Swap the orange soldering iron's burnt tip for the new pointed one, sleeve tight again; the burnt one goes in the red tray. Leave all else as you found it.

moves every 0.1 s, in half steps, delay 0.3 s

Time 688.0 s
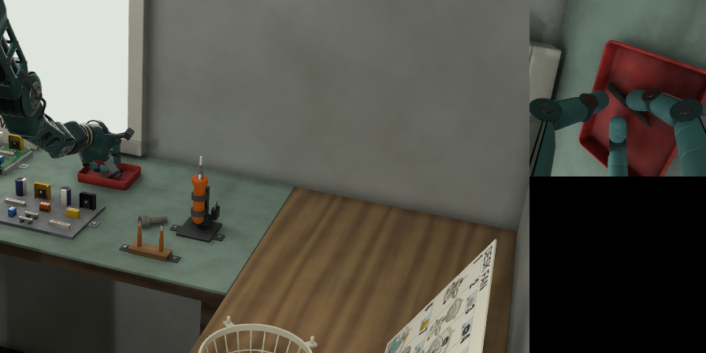C525 R423734746530579553462561431021t500481652i516509652m484509653e390655655

R502468499491500504500
R502470496489500506500
R502470496489502506500
R504470495489502506500
R502472493489502506500
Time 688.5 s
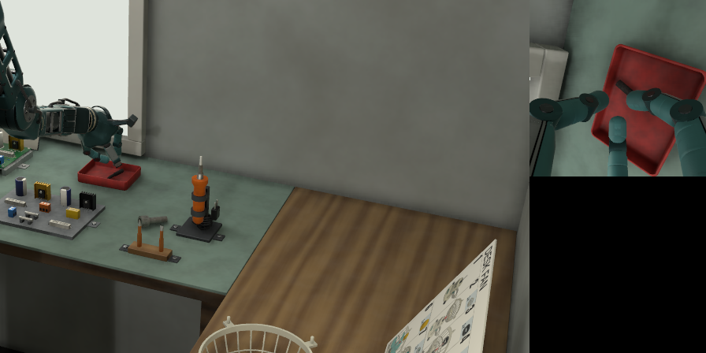C525 R423727745526585546459553426021t500481652i516509652m484510653e389659648

R502472493488500507500
R501472494488500507500
R502470496488500507500
R511468474486506508500
R523460437481514512500
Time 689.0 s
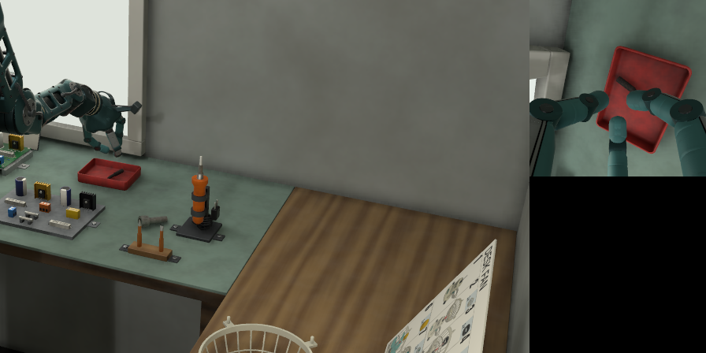C525 R424719744521590537455543422021t500481652i516509652m484510653e389660646

R532466403478522514500
R538480388481524512500
R542496380486526508500
R542502380489528508500
R542502383489528508500
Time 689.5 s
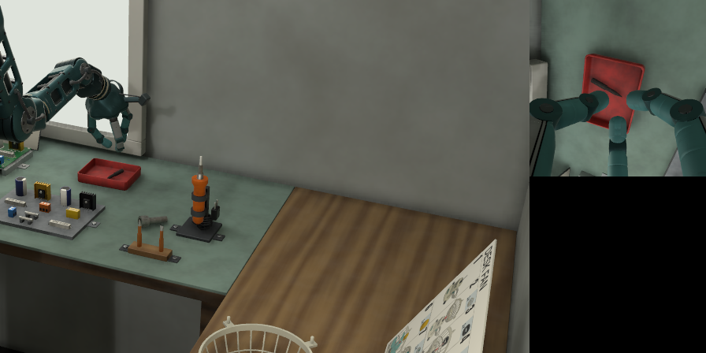C525 R428711729516596522443527422021t500481652i516509652m483510653e390662641

R542500383489528508500
R542500383490528510500
R543500382492528509500
R543502382492526509500
R542502383490526510500
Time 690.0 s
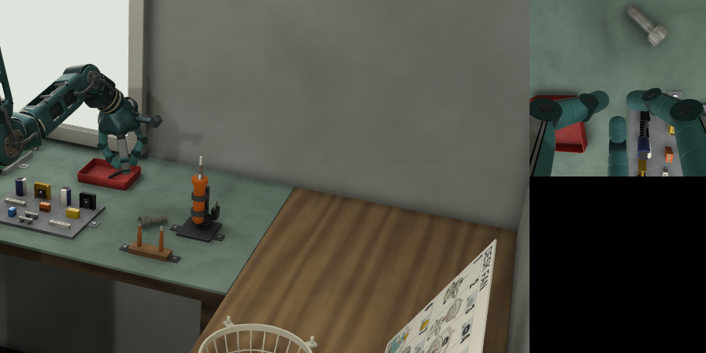C525 R437711702512599511427516434021t500481652i516509652m483510653e389666625

R540502387491526512500
R537502397493524510500
R530514417495520506500
R519530448495512504500
R508534474497506502500
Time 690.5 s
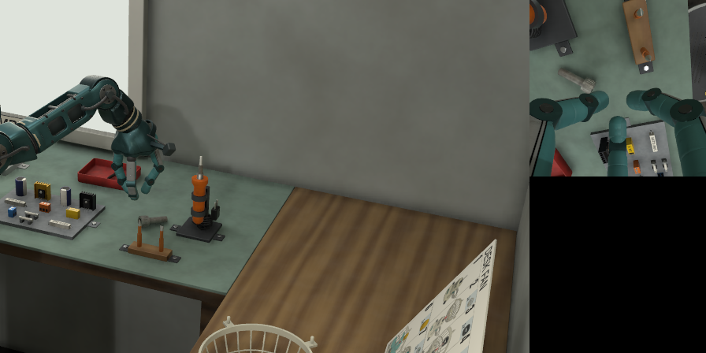C525 R449711668503600502411503455021t500481652i516509652m484510653e385667614

R502520493
hold
hold
hold
R500518500t500501500i498499499m502499499
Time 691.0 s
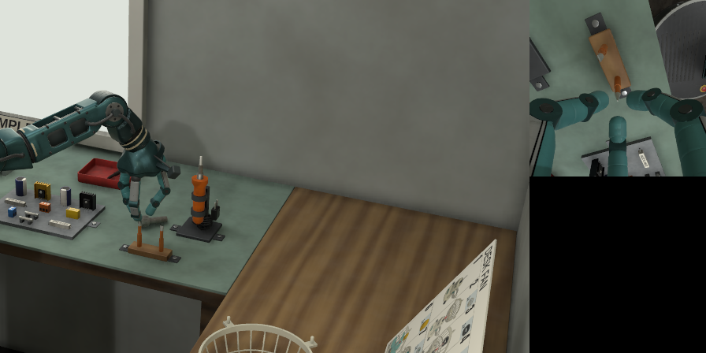C525 R452716659500600500408500462021t500481652i516509652m484510653e384668612

R500540500t500505498i493496497m508496497
R497556500t500501499i498499499m502499499
R498558501t500505498i493496497m507496497
R498550501t500499501i501500501m500500501
R500536500t500504499i495497498m506497498
R500518500t500497502i505503503m495503502
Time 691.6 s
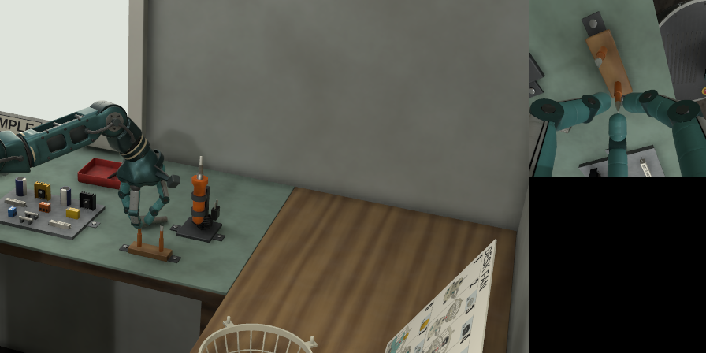C525 R452722659500600500408500462014t500483651i513508651m487507651e383668612

hold
hold
hold
hold
hold
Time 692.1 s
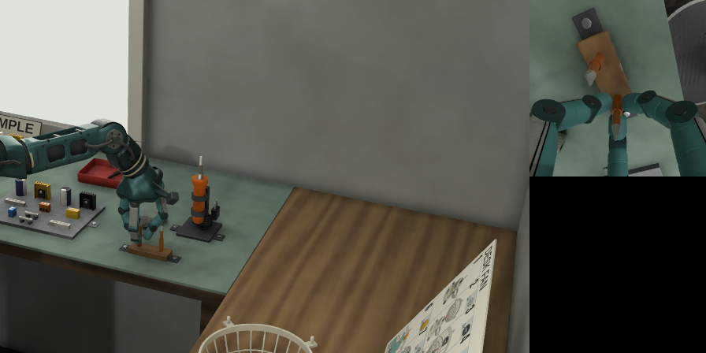C525 R451731659500600500408500462014t500483652i513508652m487507651e383668612

hold
R500500500500498500500
Rt500501500i499499500
Rt500505500i495497500m503498501
hold
